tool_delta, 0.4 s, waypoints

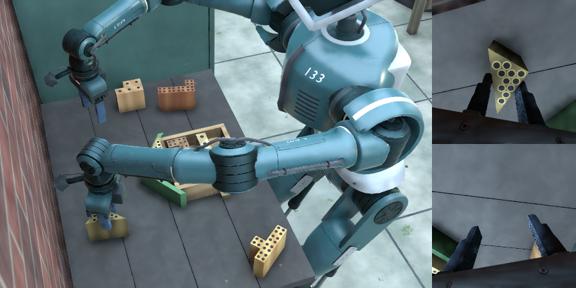R -310 1029 1085, 1 100 0, -62 0 78, 67. L -240 1082 786, -1 100 0, 14 0 99, 32. Base. Camera 1147, 0 73 68, 100 0 0

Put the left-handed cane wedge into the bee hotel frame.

R510561500500501523500 L500500499500500500468 B500500500
